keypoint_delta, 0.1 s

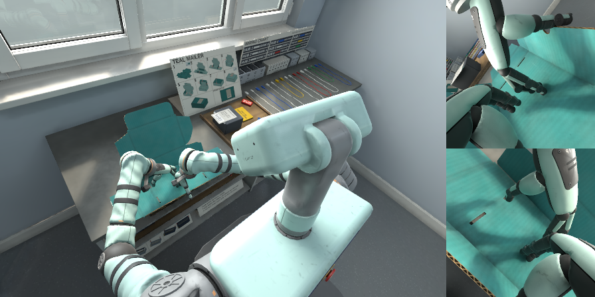R -47 784 447, 20 91 -35, -55 40 73, 81, tips 13 -16 101, 18 88 105, 3 87 104. L -133 790 495, -4 100 6, -80 0 -60, 81, tips 15 7 103, 18 -89 104, 2 -90 107. Base. Camera 1537, 11 75 66, 99 -14 0

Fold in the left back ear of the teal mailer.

R501509500499499501505499493t500508503i500502500m501505502 L467494469498500507490501502t498503501i500500500m501500499 B500500500
